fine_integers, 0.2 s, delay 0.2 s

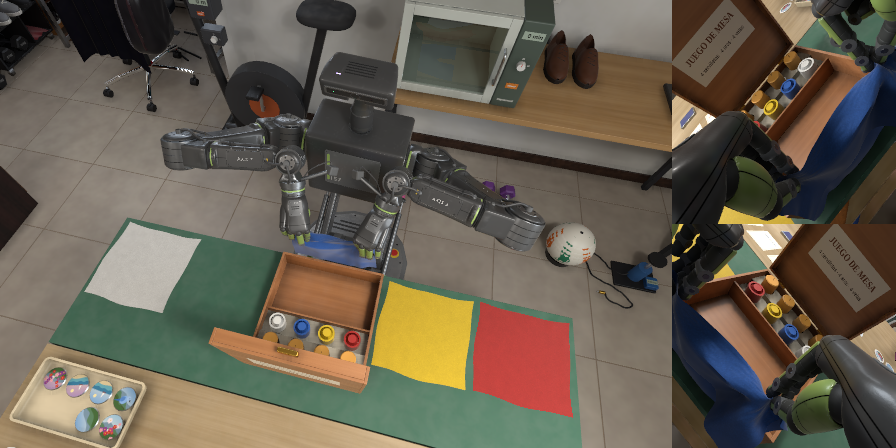R 334 -67 924, 2 0 -100, 92 40 1, 0, tips 16 42 123, 25 51 126, 7 49 124, -10 43 56, -22 42 51. L 318 97 919, 0 -1 -100, -96 29 0, 0, tips 16 -35 123, 21 -48 125, 3 -45 125, -13 -47 122, -28 -49 110. Base. Camera 844 170 1864, -52 -15 -84, -29 96 1
33410,-6697,92371,17176,26133,102,0,1588,4199,12321,2493,5050,12582,698,4918,12376,-988,4293,5592,-2176,4161,5063,31773,9711,91882,18659,-25187,135,0,1601,-3489,12313,2074,-4823,12496,274,-4514,12476,-1290,-4684,12162,-2805,-4916,10967,0,0,0

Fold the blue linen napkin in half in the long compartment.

36562,-6515,89750,16942,25792,502,0,1962,7094,10856,1812,3157,11751,486,3761,11616,-1000,4317,5582,-2125,4121,5123,34644,9880,89267,18697,-25254,213,0,1887,-6429,10982,1881,-2881,11581,513,-3771,12054,-1288,-4755,12160,-2795,-4913,10968,1,8,0
